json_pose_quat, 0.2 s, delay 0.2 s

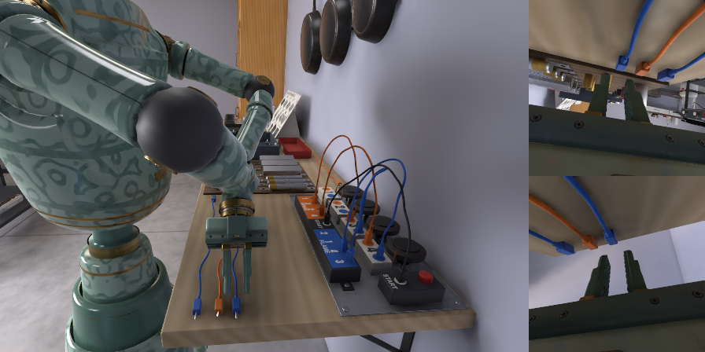R 381 -235 864, 15 -75 -64, 98 18 1, 21. L 291 192 861, -16 75 -64, -97 -22 -1, 21. Base. Camera 462 -630 1214, -9 93 -34, 99 11 3
{"right": {"position": [0.381, -0.235, 0.864], "rotation": [0.330, 0.581, 0.695, -0.267], "gripper": 0.021}, "left": {"position": [0.291, 0.192, 0.861], "rotation": [0.270, -0.710, 0.562, 0.329], "gripper": 0.021}, "base": [0.000, 0.000, 0.000]}

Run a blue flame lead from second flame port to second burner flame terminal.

{"right": {"position": [0.380, -0.235, 0.856], "rotation": [0.335, 0.567, 0.699, -0.277]}, "left": {"position": [0.291, 0.193, 0.853], "rotation": [0.274, -0.701, 0.566, 0.337]}}
